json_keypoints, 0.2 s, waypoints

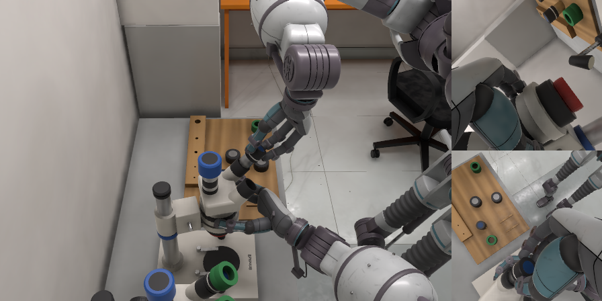R 538 163 1202, 65 14 -75, -65 -41 -64, 28, tips 21 33 153, 34 81 154, 9 81 154. L 621 214 1066, 99 -3 10, 4 100 0, 81, tips 21 -7 153, 34 -109 155, 9 -109 154. Base. Camera 618 868 1893, 0 -71 -70, -100 1 0
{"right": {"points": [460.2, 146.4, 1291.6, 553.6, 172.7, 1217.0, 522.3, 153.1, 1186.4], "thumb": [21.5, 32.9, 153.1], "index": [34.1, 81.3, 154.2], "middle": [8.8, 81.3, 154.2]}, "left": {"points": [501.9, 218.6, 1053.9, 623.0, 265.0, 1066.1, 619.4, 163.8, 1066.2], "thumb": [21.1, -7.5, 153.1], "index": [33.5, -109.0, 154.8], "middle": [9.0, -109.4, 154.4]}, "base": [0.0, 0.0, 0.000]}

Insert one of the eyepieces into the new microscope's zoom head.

{"right": {"points": [462.6, 146.4, 1288.6, 551.4, 169.8, 1209.5, 529.6, 156.0, 1188.1], "thumb": [23.4, 51.5, 148.2], "index": [32.7, 72.5, 152.2], "middle": [8.5, 72.4, 151.2]}, "left": {"points": [502.0, 218.6, 1054.0, 622.8, 257.8, 1066.1, 619.8, 171.1, 1066.3], "thumb": [22.7, -35.3, 151.1], "index": [33.1, -96.4, 154.7], "middle": [8.6, -96.3, 152.8]}, "base": [0.0, 0.2, 0.000]}
